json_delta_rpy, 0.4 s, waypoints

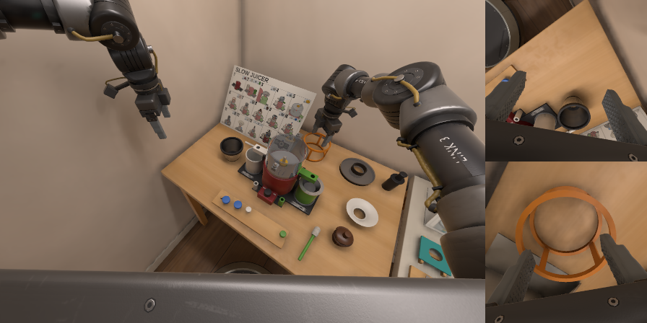R 687 -331 105, 0 0 -100, -97 -26 0, 76. L 549 259 293, 1 0 -100, 99 14 1, 90. Base. Head 1 53. Camera 124 2 670, 60 1 -80, 2 -100 0

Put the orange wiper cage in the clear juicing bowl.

{"right": {"position": {"x": -0.4, "y": -0.2, "z": -27.3}, "rotation": {"roll": 0.0, "pitch": -0.1, "yaw": 0.0}, "grip": 0.87}, "left": {"position": {"x": 0.4, "y": 0.0, "z": -0.2}}, "base": {"forward": 0.1, "left": 0.0, "turn_left": 0.0}}
